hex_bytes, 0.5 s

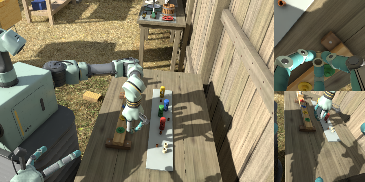R -202 597 424, 49 35 80, 82 12 -56, 142, tips 0 -82 147, 71 41 147, -71 41 147. L 12 777 754, 0 100 -1, -37 0 -93, 12, tips 0 12 146, 13 -7 147, -12 -8 146. Base. Camera 877, 2 59 80, 100 -4 0

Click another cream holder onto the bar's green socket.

8027FD8048008008000008008008008008008008008008005E1779800800800800EB7800800800800800800800800800800800800
